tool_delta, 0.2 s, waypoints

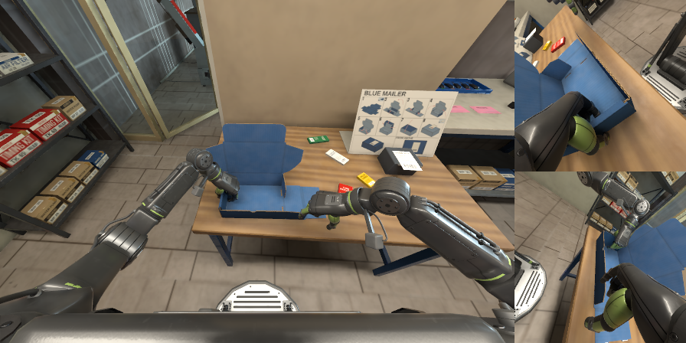R 179 508 223, 0 100 1, -92 0 38, 49, tips 15 3 125, 15 91 126, 6 44 74, -9 40 66, -21 39 60. L -123 605 360, -21 98 1, -98 -21 5, 9, tips 14 -27 123, 17 -57 122, 6 -45 62, -10 -44 56, -22 -42 50. Base. Head 0 50. Camera 624, 0 77 64, 100 0 0

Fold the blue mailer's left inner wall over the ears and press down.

R498489500501502500501t500500500i500500500m500500500r500500500l500500499 L500500500500500500499t500499500i500500500m500501500r500500500l500500500 B500500500
